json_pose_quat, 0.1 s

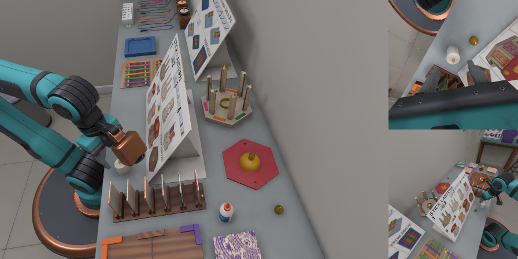R 272 5 97, 17 -2 -98, 15 99 0, 65. Base. Camera 648 -237 700, -25 55 -79, 92 39 -2
{"arm": {"position": [0.272, 0.005, 0.097], "rotation": [0.088, 0.076, 0.993, -0.005], "gripper": 0.065}, "base": [0.000, 0.000, 0.000]}

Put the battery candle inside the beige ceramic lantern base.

{"arm": {"position": [0.273, 0.006, 0.097]}}
